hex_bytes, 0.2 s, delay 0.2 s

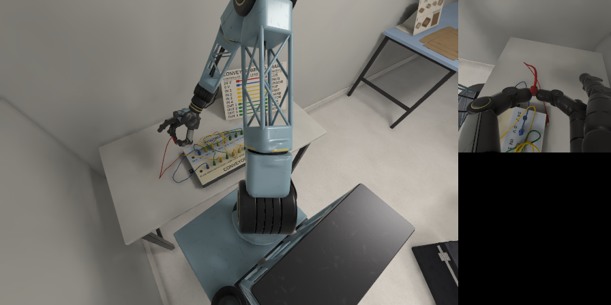R -255 756 539, -56 68 -49, -66 0 75, 6, tips 0 -17 158, 30 94 176, 0 12 160, -30 95 176. Base. Head -37 58. Camera 972, 0 85 53, 100 0 0

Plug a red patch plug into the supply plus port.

7767A1849800800800FFF800800800800800800800800800800800800800800800800800
